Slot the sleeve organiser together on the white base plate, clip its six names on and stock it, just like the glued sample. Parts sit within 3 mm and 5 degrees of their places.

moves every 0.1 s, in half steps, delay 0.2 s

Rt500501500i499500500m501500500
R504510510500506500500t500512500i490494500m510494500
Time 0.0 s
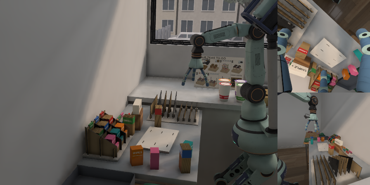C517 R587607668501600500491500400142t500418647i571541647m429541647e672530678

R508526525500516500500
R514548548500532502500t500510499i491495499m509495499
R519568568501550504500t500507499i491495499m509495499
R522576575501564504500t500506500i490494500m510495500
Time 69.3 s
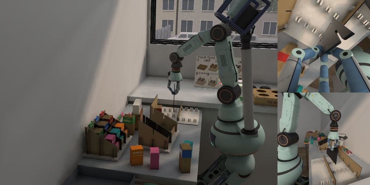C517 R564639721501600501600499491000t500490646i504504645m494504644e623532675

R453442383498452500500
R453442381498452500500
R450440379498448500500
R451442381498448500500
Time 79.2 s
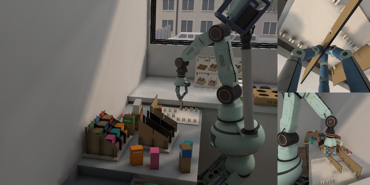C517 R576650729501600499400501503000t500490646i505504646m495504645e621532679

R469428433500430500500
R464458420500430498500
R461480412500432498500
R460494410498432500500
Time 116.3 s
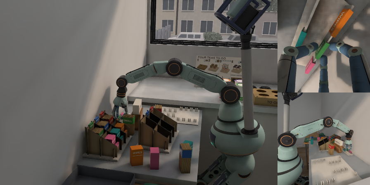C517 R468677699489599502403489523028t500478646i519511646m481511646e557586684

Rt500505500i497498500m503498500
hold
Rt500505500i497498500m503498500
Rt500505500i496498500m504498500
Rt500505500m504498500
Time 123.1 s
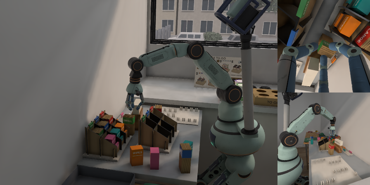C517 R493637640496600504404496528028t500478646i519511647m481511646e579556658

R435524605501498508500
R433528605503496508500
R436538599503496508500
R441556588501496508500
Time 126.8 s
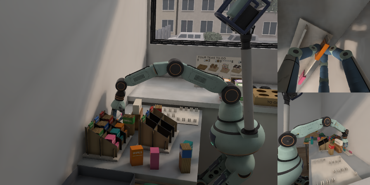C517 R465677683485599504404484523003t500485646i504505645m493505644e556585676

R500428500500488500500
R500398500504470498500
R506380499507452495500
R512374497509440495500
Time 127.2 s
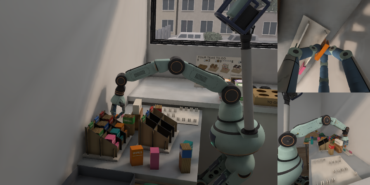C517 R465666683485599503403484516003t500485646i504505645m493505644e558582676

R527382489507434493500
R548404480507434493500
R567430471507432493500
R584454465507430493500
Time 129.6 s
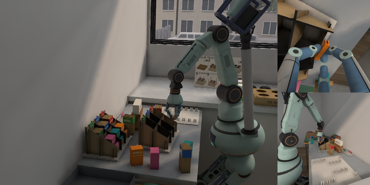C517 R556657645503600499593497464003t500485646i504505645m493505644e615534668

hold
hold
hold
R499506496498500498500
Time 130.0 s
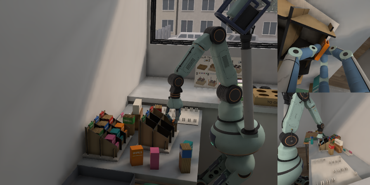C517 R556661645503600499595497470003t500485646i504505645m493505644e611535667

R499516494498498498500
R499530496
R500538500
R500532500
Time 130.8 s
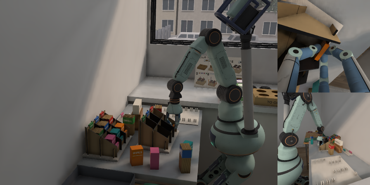C517 R556669644503600498595496470003t500485646i504505645m493505644e604538665

Rt500517491i481487485m518489487
Rt500506498i493495496m506496497
Rt500499500i501500500m499500500
R500500500t500497500i503501500m497501500
Rt500496499i504502499m496502499
hold
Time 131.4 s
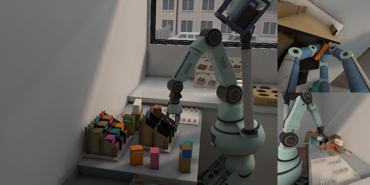C517 R556670644503600498595496470005t500484647i504505646m492505645e604538665

hold
R500480500t500497500i510505501m495503501
R500456500500504500500t500498500i510504501m494503502
R500420502500522500500i509503501m494503502
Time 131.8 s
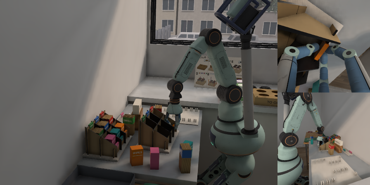C517 R556670644503600498595496470013t500480646i508507645m489507644e604538665

R495392505502542498500t500500501i505502501m495502502
R480382515502558498500i503501501
R461394527501564496500m498501501
R441418540501568496500
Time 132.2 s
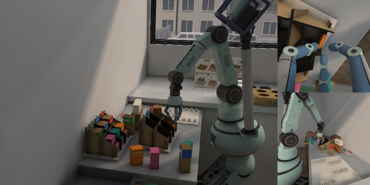C517 R555654644503600498589497455026t500478646i518511646m483510646e615534668

R426446550503570496500
R420474554503570496500
R418490555504568498500
R420496554504568498500
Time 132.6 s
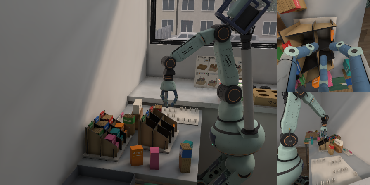C517 R546636651504600498562496422028t500478647i519511646m481511647e617533670

R422498554504568498500
R424500552504568498500
R426500552506568497500
R428500549506568497500
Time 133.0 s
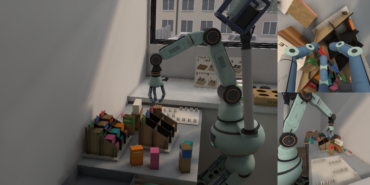C517 R527634664506600498509497400028t500478647i519511646m481511647e603538671

R426500550506568499500
R426500552504568499500
R424500552504568499500
R424502552506568497500
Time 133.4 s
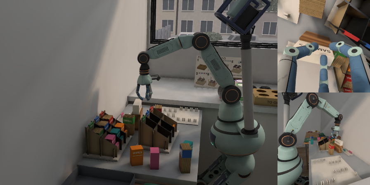C517 R513634674507600498465501406028t500478647i519511646m481511647e590546674

R424506552506568497500
R424522552506568499500
R426540552506568499500
R439568540506568497500
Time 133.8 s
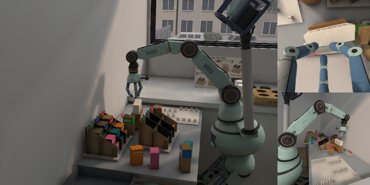C517 R496634685509600498424505436028t500478647i519511646m481511647e575559678

R453592530506568499500
R472610518506564499500
R489616507506560499500
R496596501504544499500
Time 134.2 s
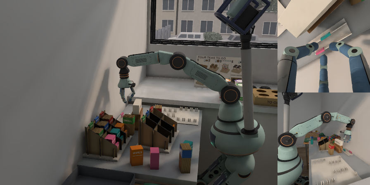C517 R482645695510599498402510482028t500478647i519511646m481511647e561578683

R500564498504528499500t500499500
R500530500
hold
R500500500500500502500
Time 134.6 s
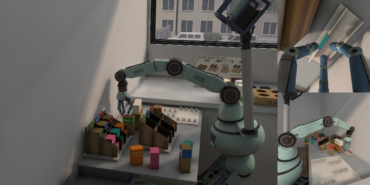C517 R480668696511599498403511522028t500478647i519511646m481511647e557586684

hold
hold
R500510500501500504500
R500522498501500508500
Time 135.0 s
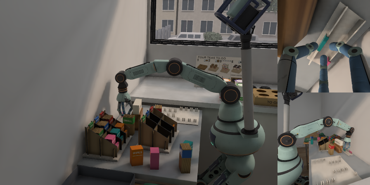C517 R480669696510599498403510523029t500477647i519511646m481511647e557586684

R502534498501500508500
R502538500
R502528500
hold
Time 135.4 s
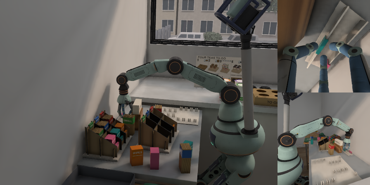C517 R480674696506600499403506523029t500477647i519511646m481511647e558584684

hold
hold
Rt500506500i496497500m504498500
hold
Rt500506500i496497500m505497500
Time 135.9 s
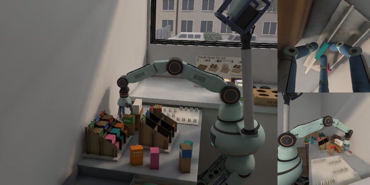C517 R480677696505600499403505523029t500477647i519511646m481511647e558585684

Rt500506500i496498500m505497500
Rt500506500i496498500m505497500
Rt500501499i496498500m505497500
Ri495497500m500500499
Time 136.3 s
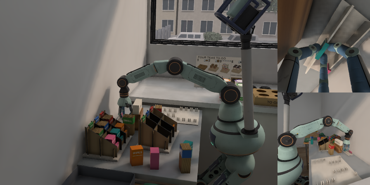C517 R480677696505600499403505523017t500484647i515508647m486508647e558585684

Ri495496500
Ri495496499
Rt500502499i498498498m501499499
Rt500510495i488492492m512493494
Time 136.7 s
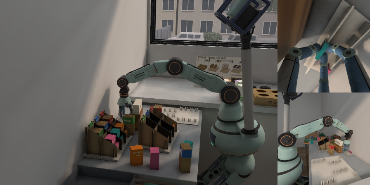C517 R480677696505600499403505523013t500484647i511507647m488508647e558585684

Rt500519490i479487484m522487486
R500496500t500524486i475483479m525484481
R500474500
R500446500498498500500t500522487i478484480
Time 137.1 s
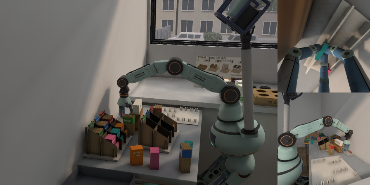C517 R480677696505600499403505523006t500485646i505506645m492506644e558585684

R500412500498480500500
R500390500498460500500
R505376495498446502500
R513376488498436502500
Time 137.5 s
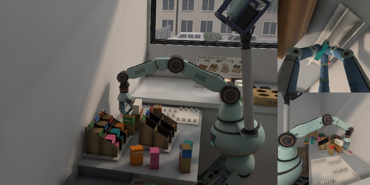C517 R480669696505600498402505521003t500486646i504505644m494505644e560580684

R528392470498432502500
R544414452498432500500
R561442438498430500500
R568470433498432500500
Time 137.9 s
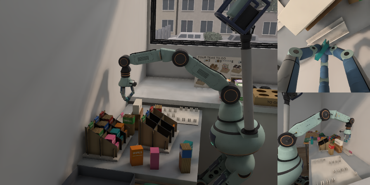C517 R483641693504600499404503473003t500486646i504505644m494505644e566569682

R570486429498430500500
R568498429498432500500
R568502429498432500500
R568502431498432502500
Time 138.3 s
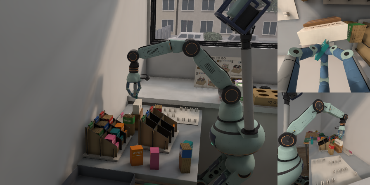C517 R497632679503600499430502429003t500486646i504505644m494505644e580553675

R566502431498430502500
R566502431498430500500
R566502431498432500500
R568502431498432500500
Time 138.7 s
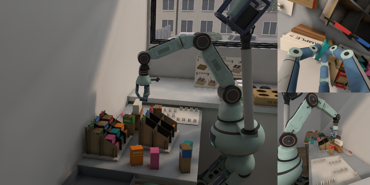C517 R509633666502600500468500405003t500486646i504505644m494505644e593544670

R570502431500432500500
R570502429500430500500
R571504426498432500500
R573512424498432502500
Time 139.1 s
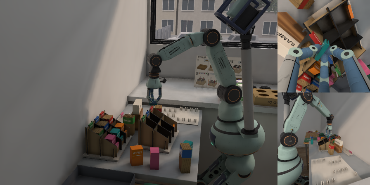C517 R526633649501600500526500403003t500486646i504505644m494505644e604538667

R573534424498432502500
R566560431500434500500
R548590448500436500500
R530606468500442500500
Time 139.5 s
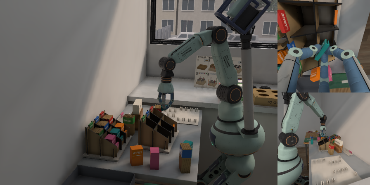C517 R541637633500600500570500429003t500486646i504505644m494505644e612535666

R514592486500458500500
R503566496498474500500
R500532500
hold
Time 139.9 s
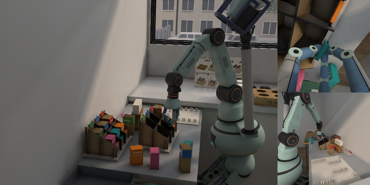C517 R549657625500600501593500464003t500486646i504505644m494505644e606538660

R500500500500500500500
R500500500
R500502500
R500508502502498504500
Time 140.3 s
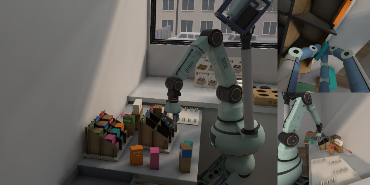C517 R549661625500600500595500468003t500486646i504505644m494505644e604539659

R501518504505498507500
R500532502505498505500
R502540500
R500536500
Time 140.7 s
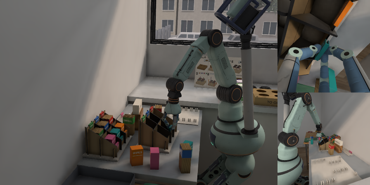C517 R549662625498600501595502469003t500486646i504505644m494505644e603539658

R500524500
R500510500
Rm521486483
hold
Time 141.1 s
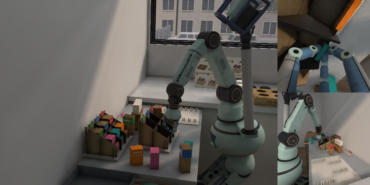C517 R549669625497600502595504470003t500486646i504505644m494505644e599542656

hold
Rt500511494i488491491m511492492
R500500500t500499500i499500500m501500500
Rt500498500i502501500m498501500
Rt500497500i503502500m497502500
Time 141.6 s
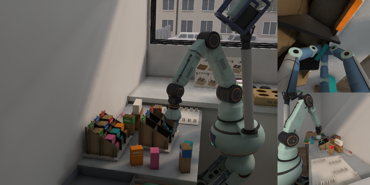C517 R549670625496600502595504470004t500486646i504506644m494506644e599542656

Rt500497500i503502500m497502500
Ri502501500m498501500
R500496500t500496500i508504501m495503501
R500480500t500497500i509503501m493503501
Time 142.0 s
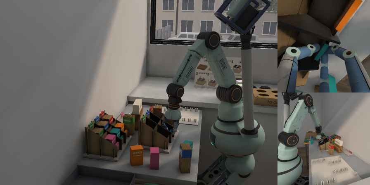C517 R549670625497600502595504470011t500482646i507507645m491507644e599542656

R500458500500502500500i509503501m493503502
R500424500498516500500i506501501m494502502
R500394502498534502500
R494380513498548502500
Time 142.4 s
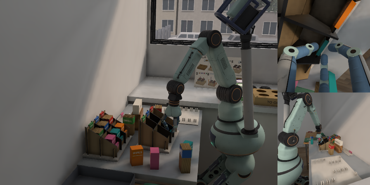C517 R549665625496600502595504469023t500478646i516511646m485510645e602540657

R479380527498556500500
R456404550498560500500
R438434570498564502500
R428466584498566502500
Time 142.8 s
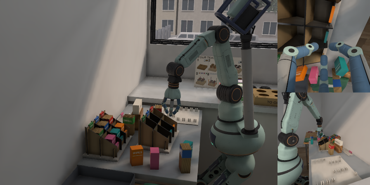C517 R546638629495600502577505436027t500478646i519511646m481511647e615534665

R424490586496568502500
R424504586496568502500
R430508581499564504500
R431508579499564504500
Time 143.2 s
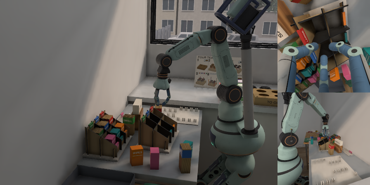C517 R533632644495600502542504410027t500478646i519511646m481511647e612535668

R431506579497566504500
R433508577497566504500
R435508577496566502500
R433506577496566502500
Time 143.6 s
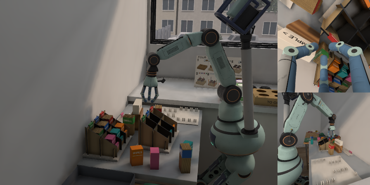C517 R518633662494600502495501400027t500478646i519511646m481511647e602539670

R433506577497564504500
R435508577497564504500
R433508577497564504500
R431506579497564504500
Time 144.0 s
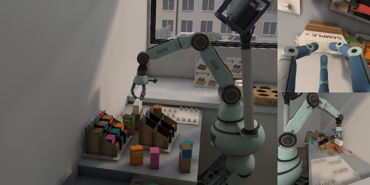C517 R501635681493600502442498418027t500478646i519511646m481511647e590545674

R428508582497564504500
R426518586495566505500
R428532584495564505500
R435560575495564505500
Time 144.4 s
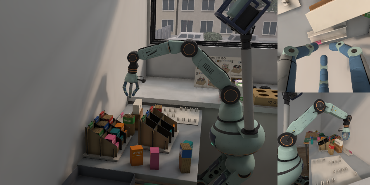C517 R486637698492600503411494455027t500478646i519511646m481511647e577556681

R447588559495562505500
R466608537497556504500
R484612516497546504500
R495592505497534504500
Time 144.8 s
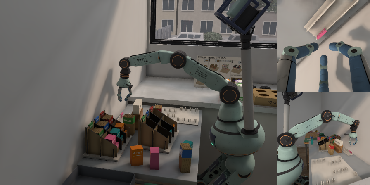C517 R474652713491600502400491501028t500478646i519511646m481511647e564575690

R498562500498520502500
R500530498500510502500
hold
hold
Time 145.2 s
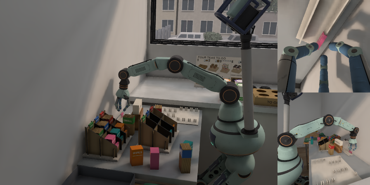C517 R472669715490599503403490524028t500478646i519511646m481511647e560583691

hold
R500510500500498500500
R500522500500496500500
R502534500
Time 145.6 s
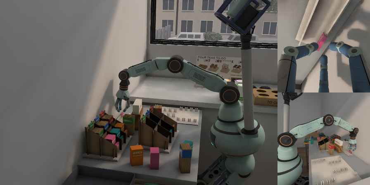C517 R472669714489599503404489524028t500478646i519511646m481511647e560583691

R502538500
R502526500
hold
hold
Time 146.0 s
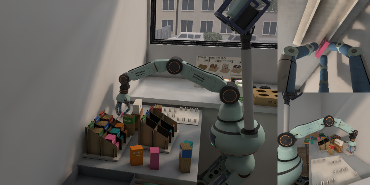C517 R473677714490599503403489522028t500478646i519511646m481511647e559585692

hold
Rt500504500i496498500m504497500
hold
Rt500504500i496498500m504497500
Rt500504500i496498500m505497500
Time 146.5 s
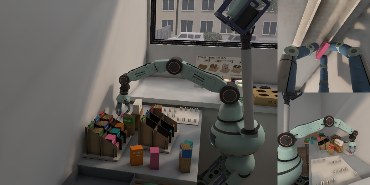C517 R473677714490599503403489522024t500480646i517510646m483510647e559585692

Rt500504500i496498500
Rt500504500i496497500m505497500
Rt500499500i496497500m503498500
Ri496497500m500500499
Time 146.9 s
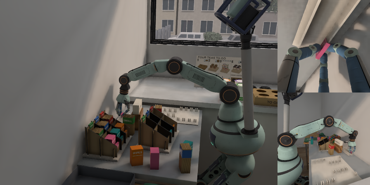C517 R473677714490599503403489522014t500484647i513508647m487508647e559585692

Ri495496500m499500499
Ri495496500
Ri494496499
Rt500505498i494496496m505497498
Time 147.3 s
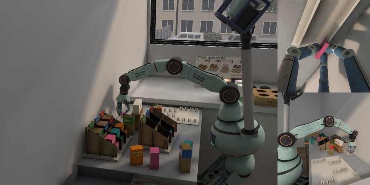C517 R473677714490599503403489522012t500483647i510506647m489507646e559585692

Rt500514494i484490488m516491491
Rt500522488i476485479m525486482
R500496500t500523487i476484478m524486481
R500474498i476483478m524486481
